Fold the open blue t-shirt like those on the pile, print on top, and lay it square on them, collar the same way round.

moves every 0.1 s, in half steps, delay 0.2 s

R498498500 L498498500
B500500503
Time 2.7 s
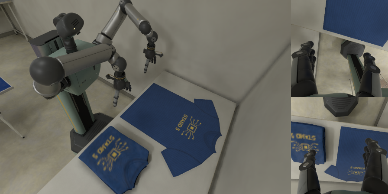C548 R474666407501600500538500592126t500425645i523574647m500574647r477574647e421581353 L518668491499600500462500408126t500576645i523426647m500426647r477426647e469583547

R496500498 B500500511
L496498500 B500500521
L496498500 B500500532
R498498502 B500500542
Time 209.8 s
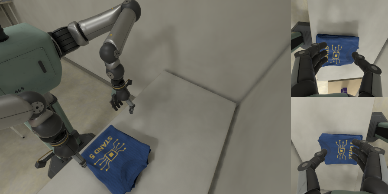C548 R441654307513599492416515552066t500457645i523541646m500541647r477541647e386553263 L482653373513599492584485448065t500543645i523459647m500460647r477460646e485558446

R498500500
hold
hold
hold
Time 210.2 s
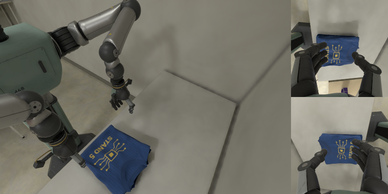C548 R441653307513599493416515552066t500457645i523541646m500541647r477541647e385553263 L482653373513599492584485448065t500543645i523459647m500460647r477460646e485558446

L496496498
hold
hold
hold
hold
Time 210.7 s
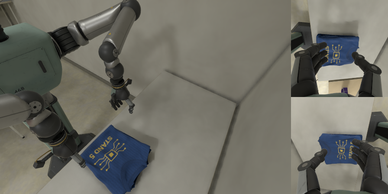C548 R441653307513599493416515552066t500457645i523541646m500541647r477541647e385553263 L482653372513599492584485448065t500543645i523459647m500460647r477460646e485557446

hold
hold
hold
hold
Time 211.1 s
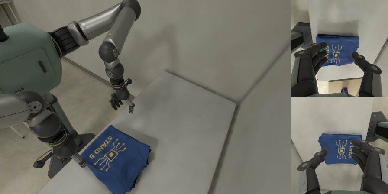C548 R441653307513599493416515552066t500457645i523541646m500541647r477541647e385553263 L482653372513599492584485448065t500543645i523459647m500460647r477460646e485557446

hold
hold
hold
hold
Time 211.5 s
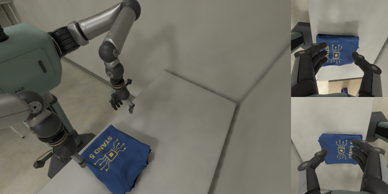C548 R441653307513599493416515552066t500457645i523541646m500541647r477541647e385553263 L482653372513599492584485448065t500543645i523459647m500460647r477460646e485557446

done
